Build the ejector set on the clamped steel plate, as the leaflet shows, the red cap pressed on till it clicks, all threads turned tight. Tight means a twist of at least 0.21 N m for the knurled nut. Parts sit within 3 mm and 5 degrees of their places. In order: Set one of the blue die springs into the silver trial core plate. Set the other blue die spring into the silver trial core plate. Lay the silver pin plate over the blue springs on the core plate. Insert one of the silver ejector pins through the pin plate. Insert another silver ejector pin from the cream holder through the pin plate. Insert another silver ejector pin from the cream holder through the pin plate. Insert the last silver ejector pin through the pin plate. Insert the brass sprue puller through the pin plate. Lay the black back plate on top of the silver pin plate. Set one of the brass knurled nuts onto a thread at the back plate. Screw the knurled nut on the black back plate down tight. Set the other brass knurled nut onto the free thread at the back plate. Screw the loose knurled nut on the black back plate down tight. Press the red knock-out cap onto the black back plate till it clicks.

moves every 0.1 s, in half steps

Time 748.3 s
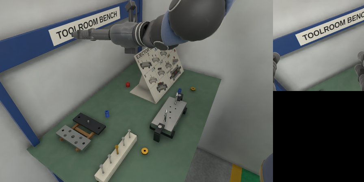C540 R473551384430529565571534562152t500408677i515590678m485590678e583450382

R503498497
B499503495
R501496496 B498511483
B497521468
B496531453
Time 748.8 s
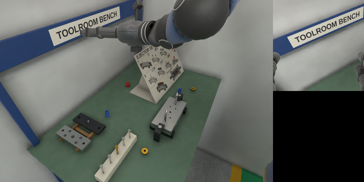C540 R480551389435529570575534556152t500408677i515590678m485590678e589449380

B495538442
B495542436
B495544433
B495542435
B495538442
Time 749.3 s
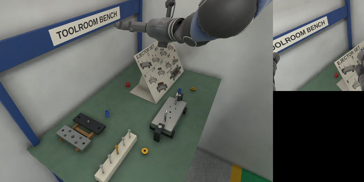C540 R508551401454529584587534536152t500408677i515590678m485590678e611450367

B496531453
B497522466
B498511482
hold
hold
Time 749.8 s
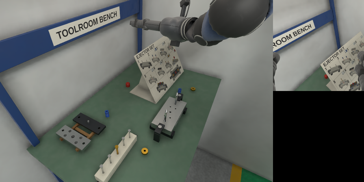C540 R519551404461529587590534529152t500408677i515590678m485590678e621450360

hold
hold
hold
hold
hold
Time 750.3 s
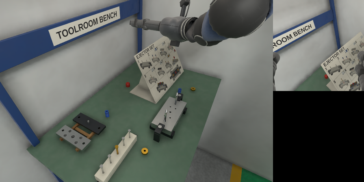C540 R519551404461529587590534529152t500408677i515590678m485590678e620450359

R498500498t500501500i500499500m500499500
R491518494498496498500t500509500i500491500m500491500
R480538489495490495500t500512500i500488500m500488500
R468560489493482492500t500511499i500489499m500489499
R459578489490476488500t500508499i500490499m500490499e497546571
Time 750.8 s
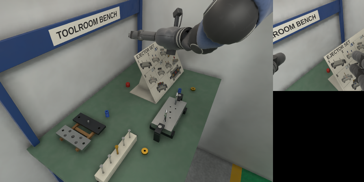C540 R513562402454534582588531536133t500421677i515577678m485577678e618454365

R456586488487472485500t500507500i500489500m500489500e510558584
R454588486487468483500t500506500i500488500m500488500e524568597
R456588484488466481500t500506500i500488500m500488500e534578606
R454588484486464480500t500507500i500488500m500488500e542584608
R454588486486462479500t500508500i500488500m500488500e543588602
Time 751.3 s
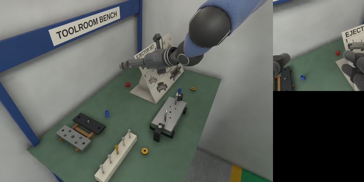C540 R500588399441552562579520558105t500431677i515559678m485559678e620471387

R452588487489460477500t500508500i500488500m500488500e535590592
R452588485491460475500t500509500i500488500m500488500e523588581
R452588485491460475500t500509500i500488500m500488500e510580568
R452588485493460478500t500510500i500488500m500488500e493572552
R452588487495462478500t500510500i500488500m500488500e477566540
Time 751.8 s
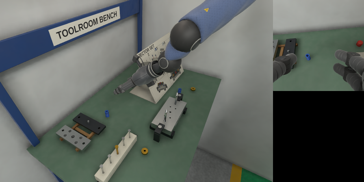C540 R486614396438570537558508581073t500445677i515541678m485541678e620490404

R452590487497466479500t500510500i500488500m500488500e463562531
R452590487498468479500t500512500i500488500m500488500e450558522
R455588490500470482500t500512500i500495500m500495500e445556517
R461582491499476485500t500512500i500496500m500496500
R471566494500484492500t500512500i500498500m500498500e465562521
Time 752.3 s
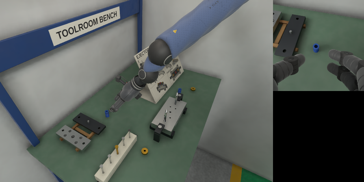C540 R474638394444580521536501593044t500463677i515529678m485529678e605504408

R482546498501490496500t500503499i500496499m500496499e485566530
R492522498t500511496i500489497m500489497e497546522
Rt500503500i500499500m500499500
R501496496500500500500t500512497i500494498m500494498
Rt500499502i500505502m500505502
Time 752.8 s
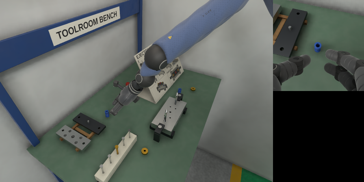C540 R472643394445581519533500594028t500473675i515523677m485523677e603512411

R497500497
R482512500t500496502e489538514
R467524501e483566523
R458540505i500501500m500501500e476586525
R453546508e476598525
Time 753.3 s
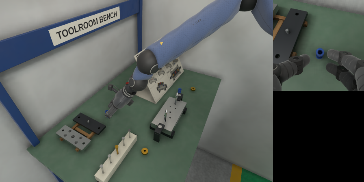C540 R464650395445581519533500594033t500471676i515527678m485527678e599523415

R464538506e485588523
R479524503e491558514
R492510498
R497500495
hold
